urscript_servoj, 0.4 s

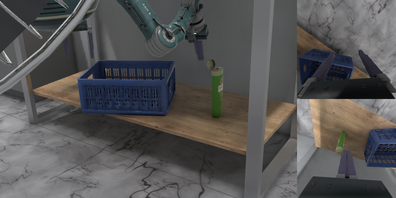R joints -24 23 57 115 37 -89 -7, 189 -504 291, 36 -25 -90, 49 87 -4, 0. L joints 69 1 -87 100 70 -96 98, 237 -46 323, 0 0 -100, 0 100 0, 80. Torso joints 201. Camera -1145 -139 682, 92 -11 -38, -14 -99 -6
servoj([-0.4194, 0.4035, 0.9866, 2.0061, 0.6425, -1.5575, -0.1183]) # right
rq_move(255) # right
servoj([1.2085, 0.0103, -1.5246, 1.7519, 1.2203, -1.6739, 1.7147]) # left
rq_move(0) # left
set_torso([0.201])

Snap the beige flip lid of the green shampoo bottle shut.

servoj([-0.3421, 0.3577, 0.9975, 2.1100, 0.5446, -1.5420, 0.0467]) # right
